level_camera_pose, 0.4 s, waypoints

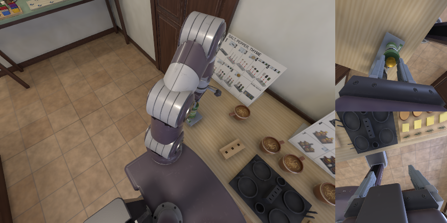R 435 518 -168, 1 100 -1, 57 -1 -82, 94. L 151 652 436, 0 100 1, -60 1 -80, 36. Base. Head 55 60. Camera 1692, 0 87 50, 100 0 0
R609630208501600499557499418094 L538663359500600501440501420036 B500500500 E500500

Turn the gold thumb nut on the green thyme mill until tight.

L538663359500600501527501404036 E499500
